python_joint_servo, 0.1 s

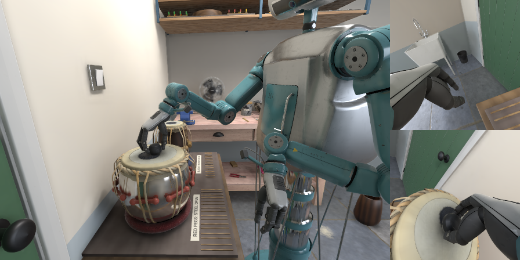R joints 45 -2 -31 82 14 -82 12, 563 -20 279, 1 1 -100, 92 38 2, 41, tips 13 17 124, 21 74 125, 4 73 125. L joints -13 18 -37 127 -38 -112 125, 269 238 140, 34 0 -94, 0 -100 0, 11, tips 15 -29 125, 15 -65 126, 6 -44 74. Torso joints 427. Base. Camera 482 638 526, -10 -96 -27, -99 11 -3
right.servo_j([0.784, -0.028, -0.536, 1.438, 0.244, -1.429, 0.208])
right.gripper.move(0.041)
right.move_thumb(0.013, 0.017, 0.124)
right.move_index(0.021, 0.074, 0.125)
right.move_middle(0.004, 0.073, 0.125)
left.servo_j([-0.222, 0.313, -0.653, 2.215, -0.671, -1.948, 2.182])
left.gripper.move(0.011)
left.move_thumb(0.015, -0.029, 0.125)
left.move_index(0.015, -0.065, 0.126)
left.move_middle(0.006, -0.044, 0.074)
torso.move(0.427)
base.move(0.000, 0.000, 0.000)

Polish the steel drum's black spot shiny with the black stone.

right.servo_j([0.906, -0.104, -0.532, 1.146, 0.245, -1.301, 0.176])
right.gripper.move(0.026)
right.move_thumb(0.018, 0.058, 0.110)
right.move_index(0.020, 0.048, 0.117)
right.move_middle(0.005, 0.060, 0.120)
left.servo_j([-0.219, 0.314, -0.649, 2.213, -0.666, -1.947, 2.180])
left.gripper.move(0.010)
left.move_middle(0.006, -0.044, 0.075)
